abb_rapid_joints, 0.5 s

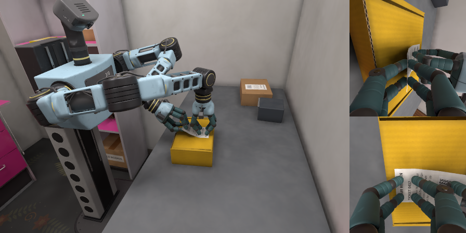R joints 104 5 -108 66 -71 81 54, 528 6 870, 0 0 -100, -100 -5 0, 13, tips 19 -15 130, 19 14 131, -19 14 130, -19 -15 130. L joints 105 12 -111 124 43 -93 -59, 453 3 885, 81 4 -59, 59 4 81, 0, tips 19 6 130, 19 -5 131, -19 -6 130, -19 5 131. Torso joints 582. Base. Camera 621 -690 1342, -25 83 -50, 97 25 -7
T_ROB_R: MoveAbsJ [104.1,5.1,-107.8,66.0,-70.5,80.8,54.4], vmax, fine, tool0;
T_ROB_R: g_MoveTo 12.7;
T_ROB_R: Set_thumb [18.5,-14.8,130.5];
T_ROB_R: Set_index [18.6,14.1,130.6];
T_ROB_R: Set_middle [-18.6,13.8,130.4];
T_ROB_R: Set_ring [-18.6,-14.9,130.3];
T_ROB_L: MoveAbsJ [104.6,12.4,-110.8,124.4,43.4,-93.4,-58.9], vmax, fine, tool0;
T_ROB_L: g_MoveTo 0.0;
T_ROB_L: Set_thumb [18.8,5.5,130.3];
T_ROB_L: Set_index [18.6,-5.2,130.7];
T_ROB_L: Set_middle [-18.6,-6.0,129.7];
T_ROB_L: Set_ring [-18.6,5.0,130.5];
Set_torso [582.2];
Set_base [0.0,0.0,0.0];

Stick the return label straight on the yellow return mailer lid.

T_ROB_R: MoveAbsJ [103.6,4.9,-108.0,65.8,-70.7,80.5,54.2], vmax, fine, tool0;
T_ROB_R: g_MoveTo 5.7;
T_ROB_R: Set_thumb [18.5,-11.4,129.4];
T_ROB_R: Set_index [18.6,7.2,128.6];
T_ROB_R: Set_middle [-18.6,7.0,128.5];
T_ROB_R: Set_ring [-18.6,-8.4,128.4];
T_ROB_L: MoveAbsJ [104.6,12.3,-110.6,124.4,43.5,-93.4,-59.0], vmax, fine, tool0;
T_ROB_L: g_MoveTo 0.6;
T_ROB_L: Set_thumb [18.7,-9.0,123.0];
T_ROB_L: Set_index [18.6,17.7,117.3];
T_ROB_L: Set_middle [-18.6,13.9,118.0];
T_ROB_L: Set_ring [-18.6,-18.0,117.5];
